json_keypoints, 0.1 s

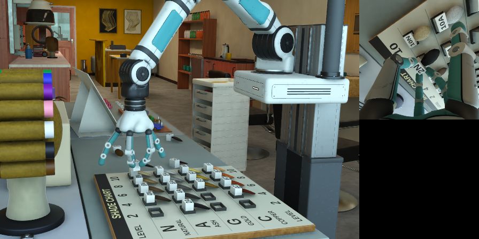R 566 256 85, 0 -1 -100, -23 97 -1, 28, tips 0 -22 146, 96 -31 142, 14 18 146, -12 18 146, -89 -29 146. Base. Camera 684 1479 433, -19 -96 -18, -98 19 2
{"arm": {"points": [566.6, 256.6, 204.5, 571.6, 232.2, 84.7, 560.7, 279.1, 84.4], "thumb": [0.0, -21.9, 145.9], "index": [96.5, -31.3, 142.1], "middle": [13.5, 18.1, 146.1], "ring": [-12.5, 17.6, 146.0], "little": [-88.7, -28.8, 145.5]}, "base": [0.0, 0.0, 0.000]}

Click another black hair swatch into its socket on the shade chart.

{"arm": {"points": [558.6, 316.4, 204.0, 562.0, 300.0, 84.0, 555.6, 332.7, 84.0], "thumb": [0.0, -4.9, 136.8], "index": [96.2, -31.2, 142.3], "middle": [4.0, 4.6, 137.6], "ring": [-3.9, 4.2, 137.9], "little": [-89.4, -29.0, 145.1]}}
